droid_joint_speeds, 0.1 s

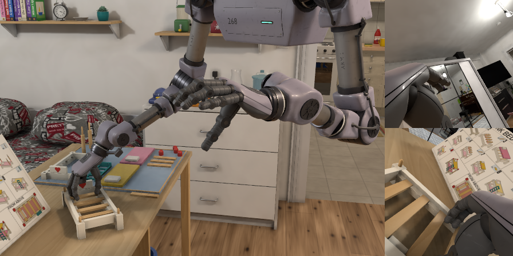R joints -13 23 78 24 -28 1, 369 -456 63, 2 -1 -100, 100 -9 2, 56, tips 15 11 125, 24 82 126, 5 82 125, -11 40 66, -27 38 60. L joints -17 7 136 22 -26 -4, 476 232 478, 80 -27 -54, -56 -1 -83, 96, tips 15 12 123, 26 -105 124, 5 -106 125, -16 -106 122, -40 -102 103. Torso joints 659. Base. Camera 938 779 679, -62 -73 -28, -76 64 0

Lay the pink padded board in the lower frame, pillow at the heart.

[-0.18, 0.13, 0.40, -0.10, -0.19, 0.28, 0.41, 0.000, 0.000, 0.000, 0.000, 0.000, 0.000, 0.000, 0.000, 0.000, 0.000, 0.000, 0.000, 0.000, 0.000, 0.000, 0.00, 0.01, 0.00, -0.01, 0.01, 0.02, 0.00, 0.000, 0.000, 0.000, 0.000, 0.000, 0.000, 0.000, 0.000, 0.000, 0.000, 0.000, 0.000, 0.000, 0.000, 0.000, 0.000, 0.000, 0.000, 0.00]
